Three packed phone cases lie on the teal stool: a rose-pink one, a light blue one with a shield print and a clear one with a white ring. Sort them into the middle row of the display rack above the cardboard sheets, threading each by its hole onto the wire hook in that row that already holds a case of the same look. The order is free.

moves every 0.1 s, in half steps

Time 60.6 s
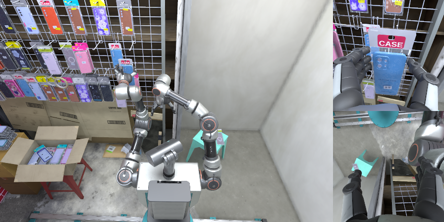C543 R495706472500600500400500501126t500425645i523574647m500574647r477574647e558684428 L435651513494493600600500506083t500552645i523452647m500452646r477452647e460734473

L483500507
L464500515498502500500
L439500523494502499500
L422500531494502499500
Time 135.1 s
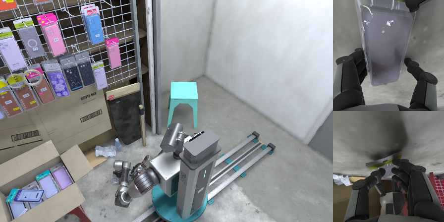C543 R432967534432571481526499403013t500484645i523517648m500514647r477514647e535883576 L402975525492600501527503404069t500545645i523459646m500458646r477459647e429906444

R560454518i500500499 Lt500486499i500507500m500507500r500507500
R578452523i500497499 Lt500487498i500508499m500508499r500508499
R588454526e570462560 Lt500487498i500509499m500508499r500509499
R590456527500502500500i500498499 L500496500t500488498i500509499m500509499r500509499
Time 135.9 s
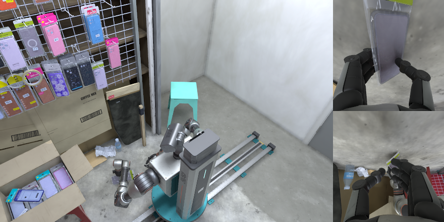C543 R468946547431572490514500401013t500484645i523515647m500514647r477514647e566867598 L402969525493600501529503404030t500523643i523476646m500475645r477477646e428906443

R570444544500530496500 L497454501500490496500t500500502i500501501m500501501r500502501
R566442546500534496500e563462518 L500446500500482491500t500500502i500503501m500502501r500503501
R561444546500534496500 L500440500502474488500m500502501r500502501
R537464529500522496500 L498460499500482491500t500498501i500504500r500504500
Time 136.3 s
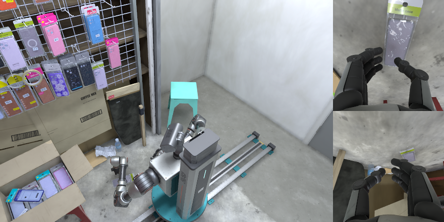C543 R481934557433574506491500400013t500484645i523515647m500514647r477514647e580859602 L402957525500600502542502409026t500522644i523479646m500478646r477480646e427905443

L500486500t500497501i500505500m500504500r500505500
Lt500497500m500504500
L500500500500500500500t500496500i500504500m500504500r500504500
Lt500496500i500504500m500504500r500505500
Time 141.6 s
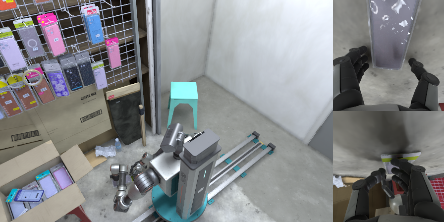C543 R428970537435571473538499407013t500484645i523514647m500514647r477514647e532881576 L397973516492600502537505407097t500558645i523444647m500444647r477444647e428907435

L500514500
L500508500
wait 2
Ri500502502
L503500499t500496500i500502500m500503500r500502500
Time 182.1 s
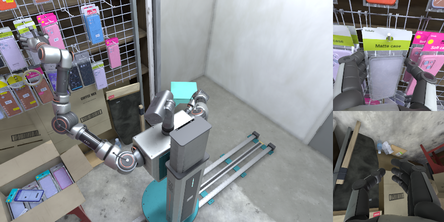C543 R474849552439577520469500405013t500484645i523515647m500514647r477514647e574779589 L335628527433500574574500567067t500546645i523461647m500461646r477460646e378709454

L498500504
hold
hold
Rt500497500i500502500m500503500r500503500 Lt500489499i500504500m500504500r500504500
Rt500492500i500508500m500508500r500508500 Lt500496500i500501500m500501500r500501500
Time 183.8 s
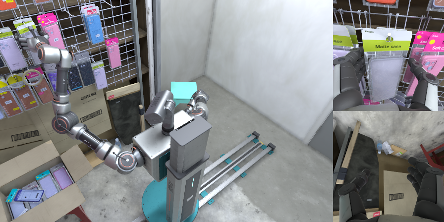C543 R474849552439577520469500405089t500446645i523552647m500553646r477553646e574779589 L335628527433500574574500567093t500556645i523446647m500445646r477446646e378709455

hold
hold
hold
hold
L498500499
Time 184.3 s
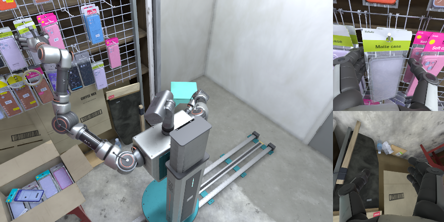C543 R474849552439577520469500405089t500446645i523552647m500553646r477553646e574779589 L335628527433500574574500567093t500556645i523446647m500445646r477446646e378709455

hold
hold
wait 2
L498500499
L500502496
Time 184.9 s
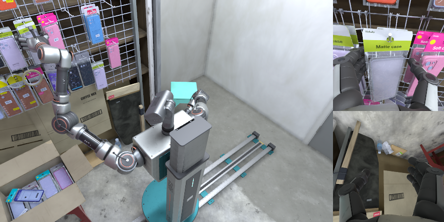C543 R474849552439577520469500405089t500446645i523552647m500553646r477553646e574779589 L334628527433500574574500567093t500556645i523446647m500445646r477446646e378709454

L510502485
L519500474
L524498467
L528500465
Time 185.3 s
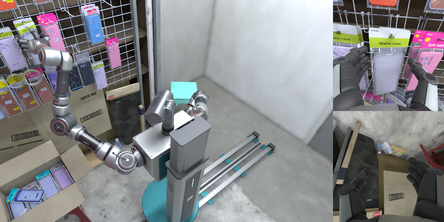C543 R474849552439577520469500405089t500446645i523552647m500553646r477553646e574779589 L338629521433499574574500567093t500556645i523446647m500445646r477446646e376710452

L535500455
L546500447500502500500e489504469
L561500444501508503500e487508466
L571500447504512505500e486512475
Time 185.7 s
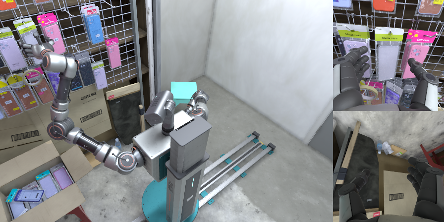C543 R474849552439577520469500405089t500446645i523552647m500553646r477553646e574779589 L348629511435498576576500565093t500556645i523446647m500445646r477446646e373712446

L560500459504510505500e490508481
L542500472501508503500
L521500486
L506498497500502500500
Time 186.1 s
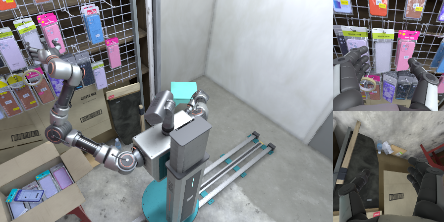C543 R474849552439577520469500405089t500446645i523552647m500553646r477553646e574779589 L358629504439495579579501561093t500556645i523446647m500445646r477446646e372713443

hold
hold
L514514512500502500500
L528528524501504498500
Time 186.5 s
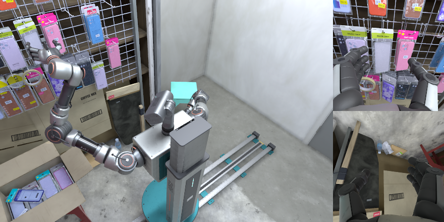C543 R474849552439577520469500405089t500446645i523552647m500553646r477553646e574779589 L359630505440495580580501560093t500556645i523446647m500445646r477446646e372714444

L541544538499508497500
L551560545498510499500
L553572546498510499500e489546517
L546580545498510499500e488552514
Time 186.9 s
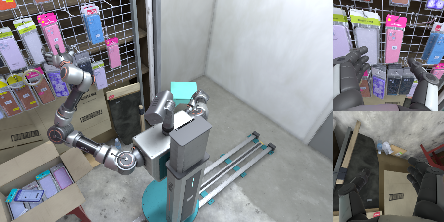C543 R474849552439577520469500405089t500446645i523552647m500553646r477553646e574779589 L370642514445495584584500555093t500556645i523446647m500445646r477446646e370722448

L537588538498510499500e486560509
L524596531496510498500e484572501
L512600524496510498500e482580488
L504602518498510499500
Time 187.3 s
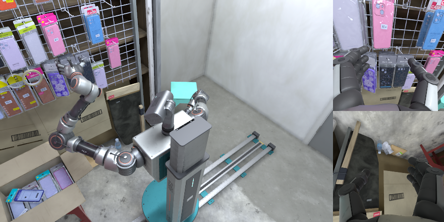C543 R474849552439577520469500405089t500446645i523552647m500553646r477553646e574779589 L376663521451497587587500549093t500556645i523446647m500445646r477446646e366738448

L500598513498508499500
L496590516498508499500
L487562525498506499500
L478534533e499530493
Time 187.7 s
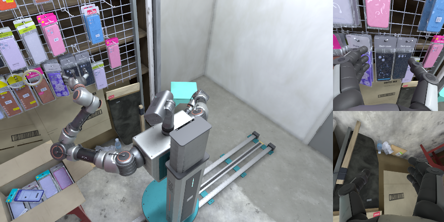C543 R474849552439577520469500405089t500446645i523552647m500553646r477553646e574779589 L375681525456498590590500544093t500556645i523446647m500445646r477446646e365755444

L476514537
L476504533
L483500523
L489500512
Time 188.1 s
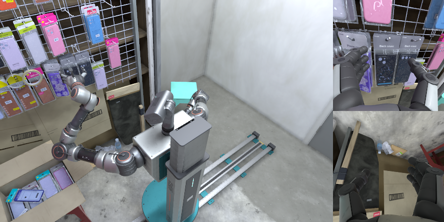C543 R474849552439577520469500405089t500446645i523552647m500553646r477553646e574779589 L370683532456498590590500544093t500556645i523446647m500445646r477446646e365757446

L494500508
L494500506
L496500507
L496500507
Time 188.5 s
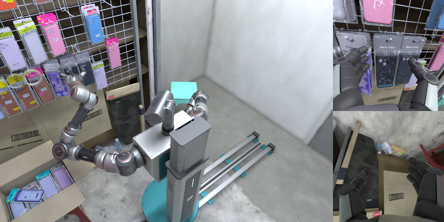C543 R474849552439577520469500405089t500446645i523552647m500553646r477553646e574779589 L369683534456498590590500544093t500556645i523446647m500445646r477446646e365757447

L494500506
L494500506
L494500506
L496500507
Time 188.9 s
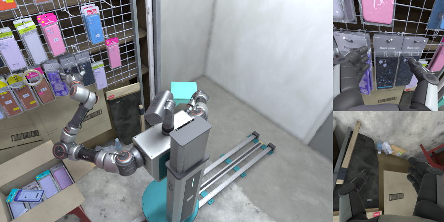C543 R474849552439577520469500405089t500446645i523552647m500553646r477553646e574779589 L368683535456498590590500544093t500556645i523446647m500445646r477446646e365757447

L496500507
L494500506
L495500504
hold
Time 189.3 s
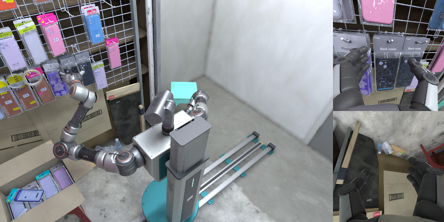C543 R474849552439577520469500405089t500446645i523552647m500553646r477553646e574779589 L367683536456498590590500544093t500556645i523446647m500445646r477446646e366757448

hold
hold
hold
hold
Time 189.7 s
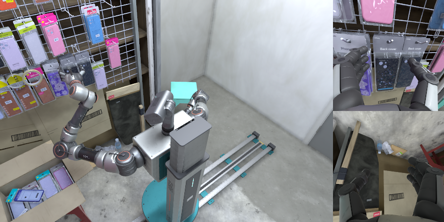C543 R474849552439577520469500405089t500446645i523552647m500553646r477553646e574779589 L367683536456498590590500544093t500556645i523446647m500445646r477446646e366757448

hold
L503500495
L506500489
L507500488
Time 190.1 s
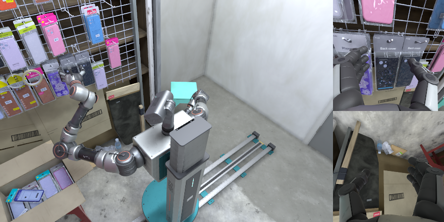C543 R474849552439577520469500405089t500446645i523552647m500553646r477553646e574779589 L367683535456498590590500544093t500556645i523446647m500445646r477446646e366757447

L507500488
L511494483500498500500
L518488475500496500500
L526480464500492500500e497474494
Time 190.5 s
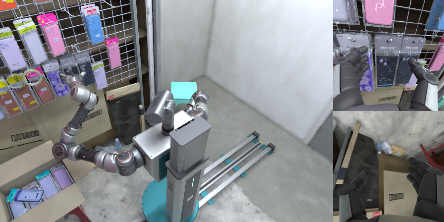C543 R474849552439577520469500405089t500446645i523552647m500553646r477553646e574779589 L370682531455498589589500545093t500556645i523446647m500445646r477446646e365756447

L528476456502490501500
L527478458502490501500
L520484467500492500500
L511490483500494500500
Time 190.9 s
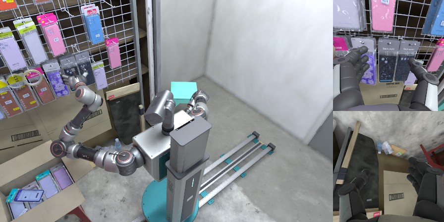C543 R474849552439577520469500405089t500446645i523552647m500553646r477553646e574778589 L375678523449497586586500551093t500556645i523446647m500445646r477446646e365750446

hold
L500500500
hold
hold
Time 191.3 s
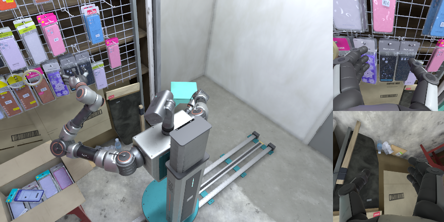C543 R474849552439577520469500405089t500446645i523552647m500553646r477553646e574778589 L376677522448496585585500552093t500556645i523446647m500445646r477446646e365749446

hold
hold
hold
hold
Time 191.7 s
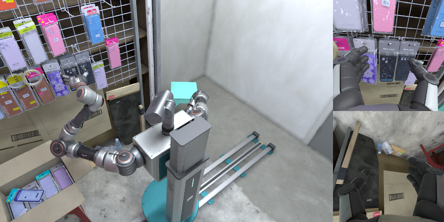C543 R474849552439577520469500405089t500446645i523552647m500553646r477553646e574778589 L376677522448497585585500552093t500556645i523446647m500445646r477446646e365749446

hold
hold
hold
hold
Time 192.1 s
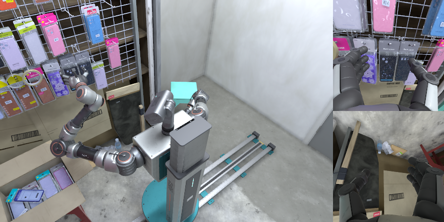C543 R474849552439577520469500405089t500446645i523552647m500553646r477553646e574778589 L376677522448497585585500552093t500556645i523446647m500445646r477446646e365749446

done
